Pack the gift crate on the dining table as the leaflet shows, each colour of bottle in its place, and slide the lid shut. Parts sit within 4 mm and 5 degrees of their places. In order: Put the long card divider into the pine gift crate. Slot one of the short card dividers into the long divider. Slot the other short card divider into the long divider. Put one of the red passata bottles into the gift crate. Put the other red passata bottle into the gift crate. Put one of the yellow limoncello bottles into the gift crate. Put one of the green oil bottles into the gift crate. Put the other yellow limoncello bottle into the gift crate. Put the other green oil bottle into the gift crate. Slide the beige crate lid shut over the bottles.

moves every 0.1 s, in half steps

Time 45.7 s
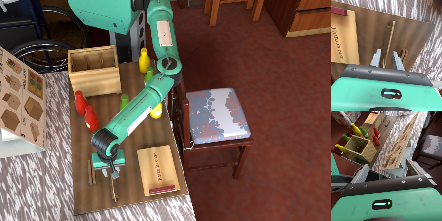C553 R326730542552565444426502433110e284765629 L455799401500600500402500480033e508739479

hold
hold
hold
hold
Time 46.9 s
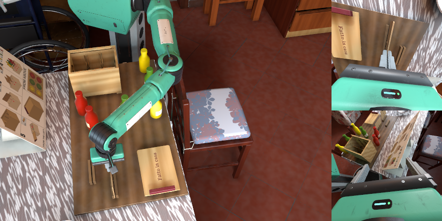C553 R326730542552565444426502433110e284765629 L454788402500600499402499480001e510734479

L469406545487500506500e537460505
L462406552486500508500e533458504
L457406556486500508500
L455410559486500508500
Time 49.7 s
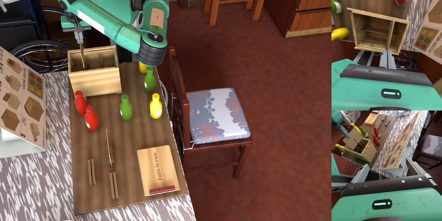C553 R326730542552565444426502433110e284765629 L414752532498600506402500482001e492711479

hold
hold
hold
hold
L504504500
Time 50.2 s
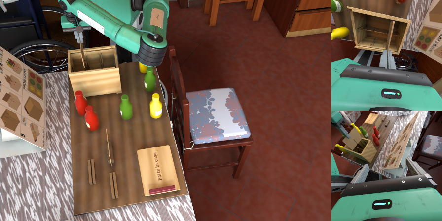C553 R326730542552565444426502433110e284765629 L414752532499600507402500481001e492711479

L507510500
L507514500
L506514502
L503514502
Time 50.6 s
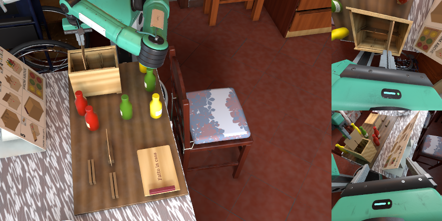C553 R326730542552565444426502433110e284765629 L415755532499600507402500481001e493713479

L502512501
L503510499
L504508498
L504510500497500501500
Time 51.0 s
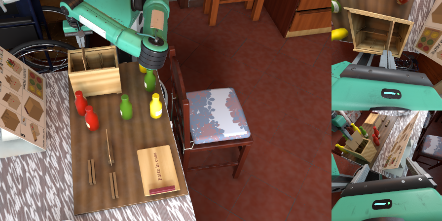C553 R326730542552565444426502433110e284765629 L415757532499600507402500481001e493714479

L503514502496500500500
L501520506492500497500
L500528507489500498500
L500538507
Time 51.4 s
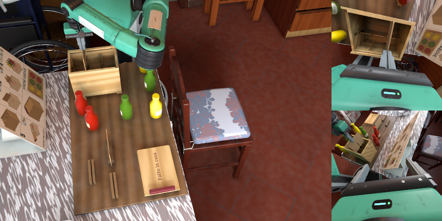C553 R326730542552565444426502433110e284765629 L415762533500600501402500481001e491715479

L504544505496500500500
L505544503
L501540503
L501536503
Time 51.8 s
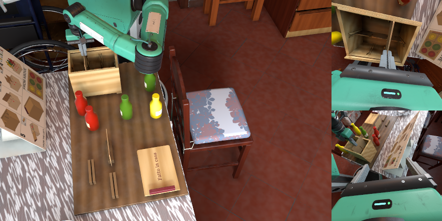C553 R326730542552565444426502433110e284765629 L415772533500600500402500481001e489719478

L503536502
L503542502
L502552501
L502556501
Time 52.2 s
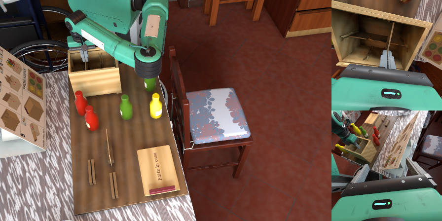C553 R326730542552565444426502433110e284765629 L415782533500600500402500481001e489725478

L503558502
L503552502
L502544501
L502534501
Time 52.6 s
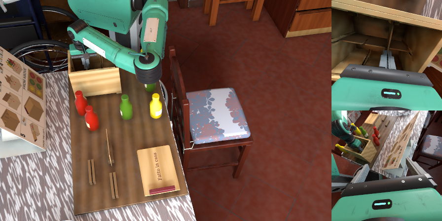C553 R326730542552565444426502433110e284765629 L415792533500600500402500481001e489733478

L503526502
L502514501
L502504501
hold
hold
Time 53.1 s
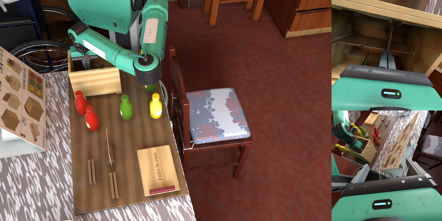C553 R326730542552565444426502433110e284765629 L415795533500600499402500481001e489735478

L502498501500500500500
hold
hold
hold
L502500501500500500514
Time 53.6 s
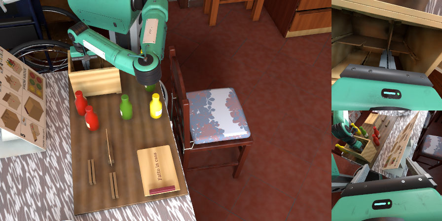C553 R326730542552565444426502433110e284765629 L415795533501600499402501481001e488735478

hold
hold
hold
L503482502
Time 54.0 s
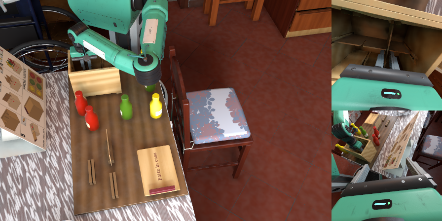C553 R326730542552565444426502433110e284765629 L415795533501600499402501481015e488735478

L503446499502500501500
L503416499
L503402499
L506410490497500501500
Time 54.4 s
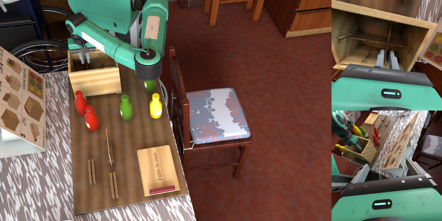C553 R326730542552565444426502433110e284765629 L415780533500600500402500481015e489726478

L516432460493500503500
L524456428492500505500
L531474406491500506500
L535484397488500507518
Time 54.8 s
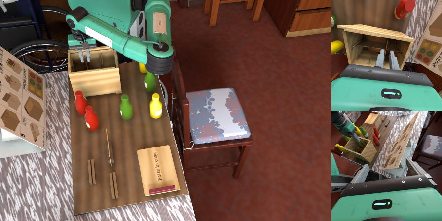C553 R326730542552565444426502433110e284765629 L419770520497600495402496481015e502721478

L537488393487498506500
L535488392487498506500e583496515
L535492392487500506500
L534496394487500506500
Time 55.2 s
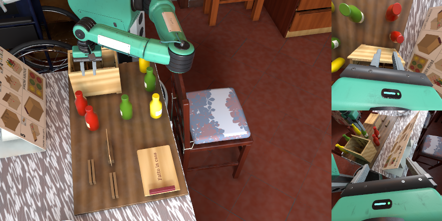C553 R326730542552565444426502433110e284765629 L426767497493599487402491481033e520720481

L536502395488500504500
L537504393489500502500
L537508393489498502500
L536512395489498502500
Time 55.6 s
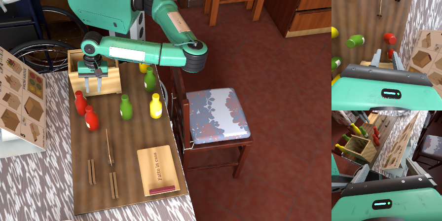C553 R326730542552565444426502433110e284765629 L434769474491597479403487482033e531723485

L535516397490500501500e530506512
L535518397492500502500
L537520398492498502500
L536524402493498500500
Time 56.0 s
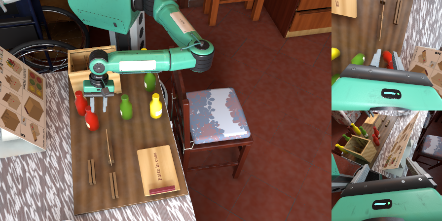C553 R326730542552565444426502433110e284765629 L441773452490596474403485482033e537726487

L532522409493500500500
L526518422493500500500
L519514444
L511508467496500500500
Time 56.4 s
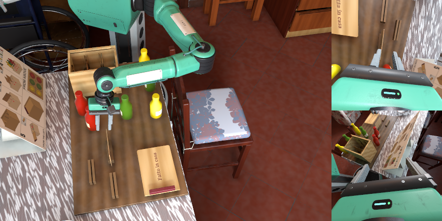C553 R326730542552565444426502433110e284765629 L447777436491595471403485482033e538728487

L506502487
hold
hold
L503516495511498498500
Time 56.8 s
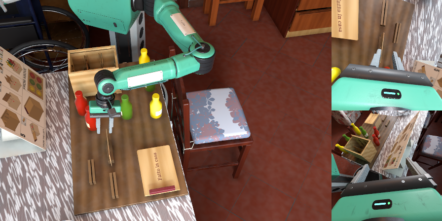C553 R326730542552565444426502433110e284765629 L447777434491595469403485483033e538728487

L508534488523498493500
L510544485530500490500
L509544486530500490500
L509544489527500491500
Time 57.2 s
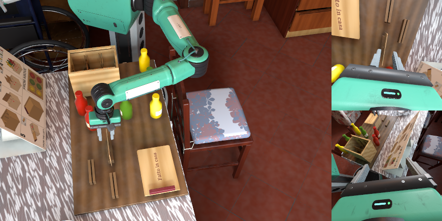C553 R326730541552565444426502433110e284765629 L449786431497599488402494480033e531731484

L507544493521500492500
L506542494514500497500
L504538498506500499500
L502532501e492506497
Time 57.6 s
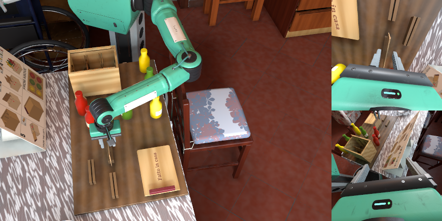C553 R326730542552565444426502433110e284765629 L450795430500600500402500480033e527735483

L502526501500500500500e494504498
L502514501e494506498
hold
hold
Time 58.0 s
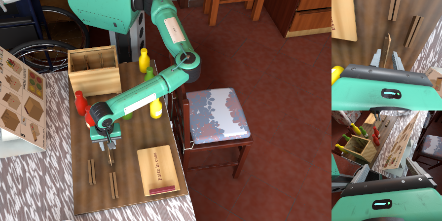C553 R326730542552565444426502433110e284765629 L450799430500600500402500480033e526736483

L502498501500500500466
hold
hold
hold
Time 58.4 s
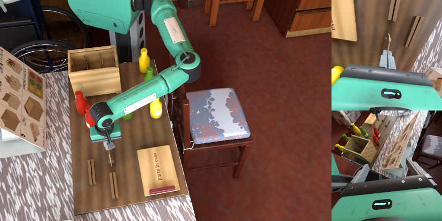C553 R326730542552565444426502433110e284765629 L450799429500600500402500480002e526736483

hold
hold
L502466501
L501436506
L498420522496500502500
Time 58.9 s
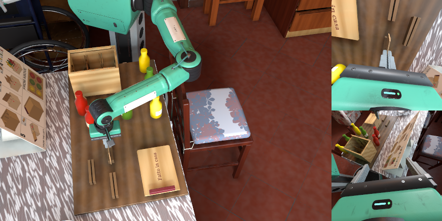C553 R326730541552565444426502433110e284765629 L450792430500600500402500480001e527733483

L493424545495500504500
L490424565492500505500
L489426576492500505500
L486428581492500505500
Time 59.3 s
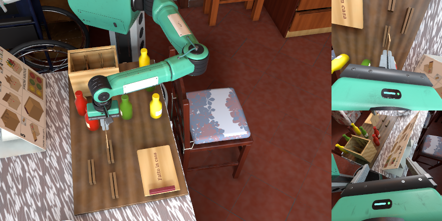C553 R326730542552565444426502433110e284765629 L447777441497600494402496480001e533727485

L486428581492500505500
L486428581492502505500
L488428582491502506500
L487430584494500506500
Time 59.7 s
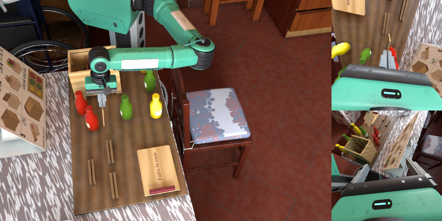C553 R326730542552565444426502433110e284765629 L444762458493599487402491481001e537721487

L486434586495500504500e502466504
L484440592498500503500e494466501
L484450599e488466500
L486464605504500500500
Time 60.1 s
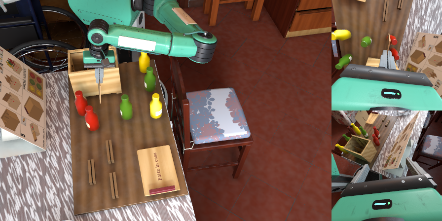C553 R326730542552565444426502433110e284765629 L441750477491598484403488481001e537714488

L485474609510502499500
L483486612514502497500
L483496612517500496500
L485506614518500495500
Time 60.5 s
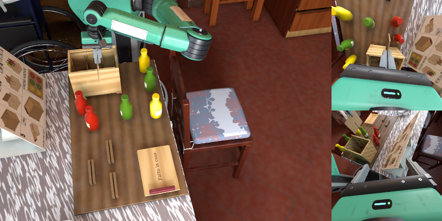C553 R326730542552565444426502433110e284765629 L437746500492599491402491481001e531710486

L486514612519502493500
L488520604519502493500e450492485
L490522591516500494500
L493518567512500496500
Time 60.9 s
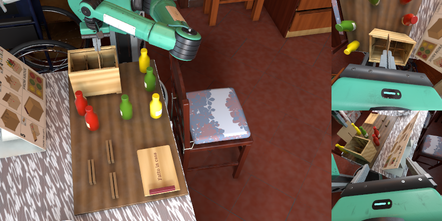C553 R326730542552565444426502433110e284765629 L434750520497600503402498481001e521708483

L495514544509500496500
L499508523
hold
hold
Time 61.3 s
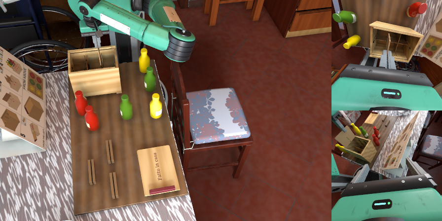C553 R326730542552565444426502433110e284765629 L433752526499600507402500481001e517708482

hold
hold
hold
L503500499
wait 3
L504506500
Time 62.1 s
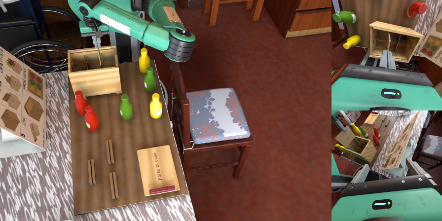C553 R326730542552565444426502433110e284765629 L433752526499600507402500481001e517708482

L504514500500502500500
L504516500
L502514501
L502512501
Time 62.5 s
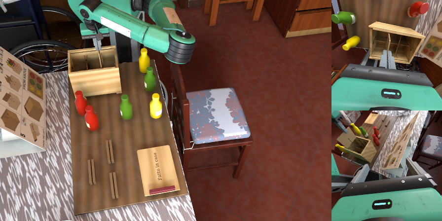C553 R326730542552565444426502433110e284765629 L434756526499600507402500481001e517710482

L503512502
L504510500
L504508498
L503510499
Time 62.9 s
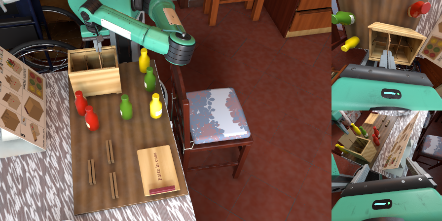C553 R326730542552565444426502433110e284765629 L434758526499600507402500481001e517712482

L503514502496500500500
L501518506491500499500
L501524506489500498500
L501536506
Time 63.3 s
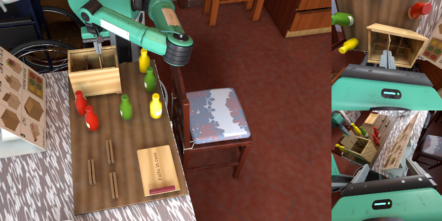C553 R326730542552565444426502433110e284765629 L433762526500600502402500481001e515712481

L501546506496500500500
L502544504
L502538504
L503534502
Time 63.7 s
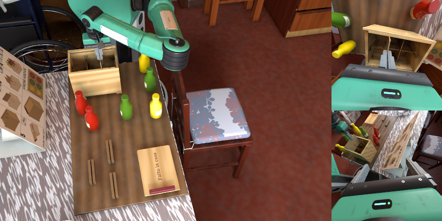C553 R326730542552565444426502433110e284765629 L433771527500600500402500481001e513717480

L503536502
L503542502
L503552502e499526497
L503558502
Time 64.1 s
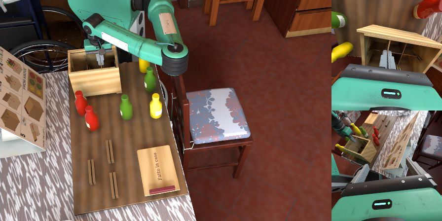C553 R326730542552565444426502433110e284765629 L433781527500600500402500481001e513723479

L503558502
L502552501
L502544501
L502534501
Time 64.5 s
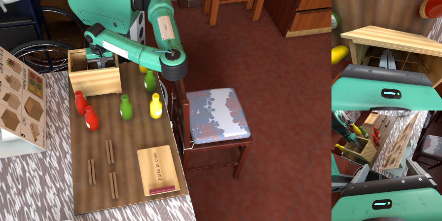C553 R326730542552565444426502433110e284765629 L433792527500600500402500481001e512730479

L503526502
L502514501
hold
L502504501
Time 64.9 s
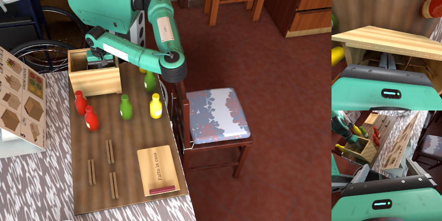C553 R326730542552565444426502433110e284765629 L433795527500600500402500481001e512732479

hold
L503500499500500500500
hold
hold
hold
L502498501
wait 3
L503498502500500500514
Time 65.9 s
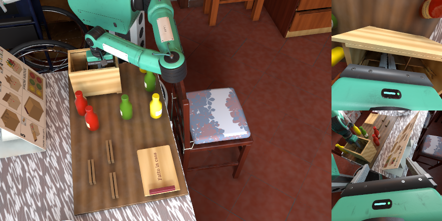C553 R326730542552565444426502433110e284765629 L433795527501600500402500481001e512732479

hold
L502500501
hold
hold
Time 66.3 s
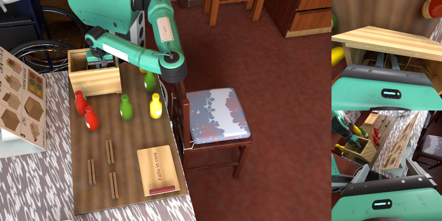C553 R326730542552565444426502433110e284765629 L433795527501600500402501481015e512732479

L503476502
L503438502
L502412501
L502404501
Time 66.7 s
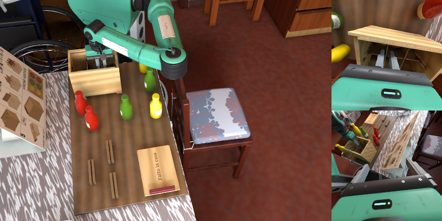C553 R326730542552565444426502433110e284765629 L433784527500600500402500481015e512726479

L500416486498506503500
L499438461494516506500
L498460437488524507500e539478510
L497476422486528508538e542486512
